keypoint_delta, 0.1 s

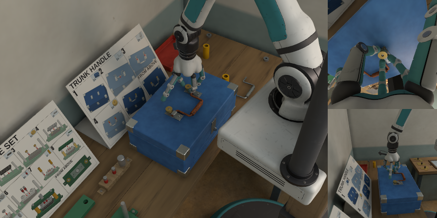R 36 1033 1017, 1 100 0, 85 -1 -53, 27, tips 0 -22 146, 113 -37 129, 13 17 146, -13 17 146, -113 -37 129. Base. Camera 1213, -4 75 66, 100 5 0

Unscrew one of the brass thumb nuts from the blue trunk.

R500500500505500497496500504t500504500i500500500m497497500r503497500l500500500 B500500500
